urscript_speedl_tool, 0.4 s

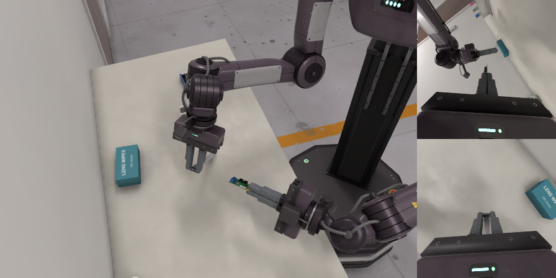R -87 766 542, -20 94 -27, -91 -7 42, 16. L 50 719 438, -85 1 52, -29 82 -50, 0. Camera 850, -5 77 63, 100 7 0

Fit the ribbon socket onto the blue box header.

speedl(in_tool([0.104, -0.161, -0.117, -0.22, 0.44, -1.52]), a=5) # right
rq_move(255) # right
speedl(in_tool([-0.011, 0.008, -0.020, 0.00, 0.01, 0.02]), a=5) # left
rq_move(255) # left
